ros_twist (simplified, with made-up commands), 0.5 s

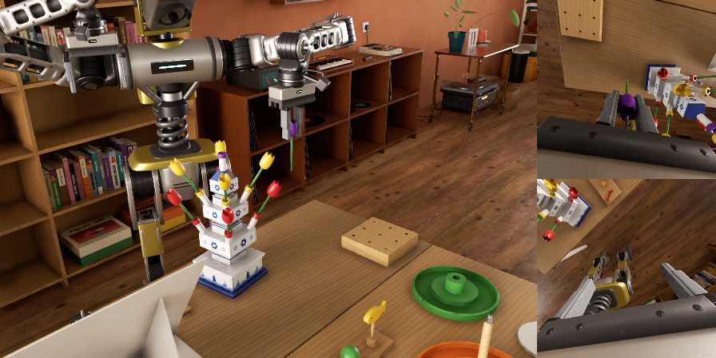R 240 -200 1236, 0 0 -100, 0 -100 0, 110. L 425 228 1110, 0 -2 -100, 37 -93 2, 26. Base. Camera 1525 -210 1505, -87 29 -40, 33 94 -3

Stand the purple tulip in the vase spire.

right_twist: {linear: {x: 0.000, y: 0.000, z: 0.000}, angular: {x: 0.00, y: 0.00, z: 0.00}}
right_gripper: {position: 0.110}
left_twist: {linear: {x: 0.032, y: -0.196, z: 0.132}, angular: {x: 0.02, y: -0.01, z: -0.06}}
left_gripper: {position: 0.000}
cmd_vel: {linear: {x: 0.000, y: 0.000}, angular: {z: 0.000}}
